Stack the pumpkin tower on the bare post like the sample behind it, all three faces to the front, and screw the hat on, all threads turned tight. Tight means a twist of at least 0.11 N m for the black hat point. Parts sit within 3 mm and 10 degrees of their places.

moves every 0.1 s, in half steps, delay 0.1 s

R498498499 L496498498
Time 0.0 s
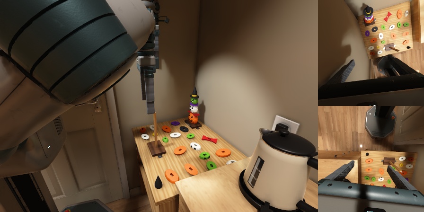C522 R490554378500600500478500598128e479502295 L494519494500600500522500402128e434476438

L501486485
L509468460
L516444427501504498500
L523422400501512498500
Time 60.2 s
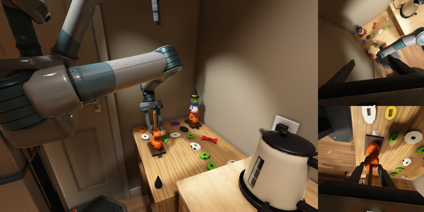C522 R494619430517586452594501534054e506518392 L501473483507600499491500400128e431443441

R498546499
hold
R498510499501500498511
hold
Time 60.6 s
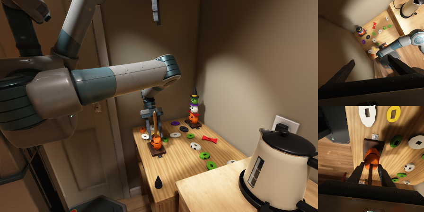C522 R494628430517586453594500534054e506525394 L501473483507600499491500400128e431443441

hold
R500498497500500500500
hold
R500498497
hold
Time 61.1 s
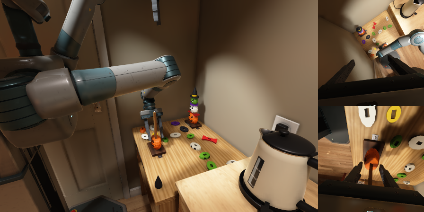C522 R494629430517586453594500534065e506525394 L501473483507600499491500400128e431443441

hold
R490474513503500500500
R481446528507502500500
R464418551522506501500
R451404565538510503460
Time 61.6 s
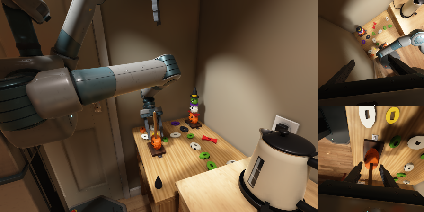C522 R493626432517587454594499534065e506523394 L501473483507600499491500400128e431443441

R437412580555512504460
R424430591568514503460
R413466595576514502489
R406498597578512499500
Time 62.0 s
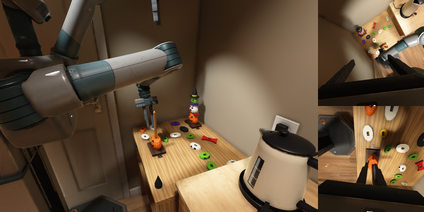C522 R484613443514596475596493527020e507513390 L501473483507600499491500400128e431443441

R406524597580510497500
R408542601580508497500
R422556607579506495500
R438564611578504493500
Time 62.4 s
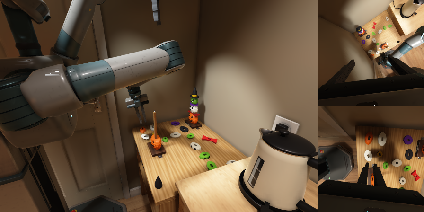C522 R471614459516597516597481516018e508514388 L501473483507600499491500400128e431443441

R464572613573502493500e500642513
R490576610564500491500 Le507506508
R511576591549500492500
R525570566532500494500
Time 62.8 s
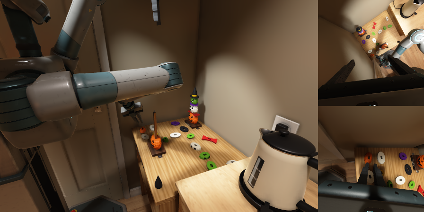C522 R464625476520584551596474505018e508533391 L501473483507600499491500400128e431444441

R524550538
hold
R508512506
hold
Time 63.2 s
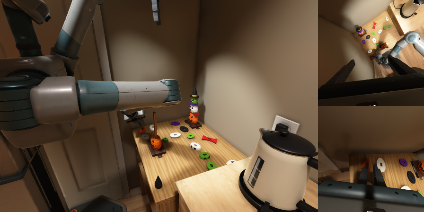C522 R468634485522576562596471501018e507546390 L501473483507600499491500400128e431443441

hold
hold
R503512510
R506526522
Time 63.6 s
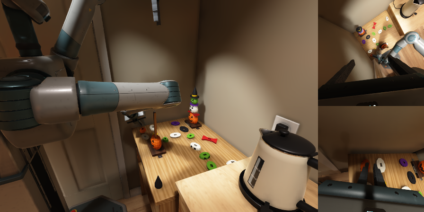C522 R468635485522575562596471501018e507547390 L501473483507600499491500400128e431443441

R510534527
R509534524
R506528515e490516510
R501522506e494514505
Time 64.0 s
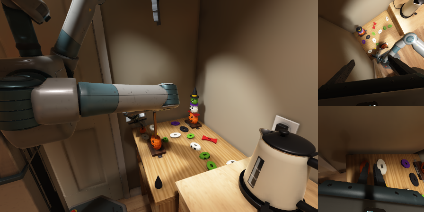C522 R469639489522576562596471501018e506551391 L501473483507600499491500400128e431443441

R494516501500500503500
R491510498501500506500
R492508497501500516500
R498510496499500524500
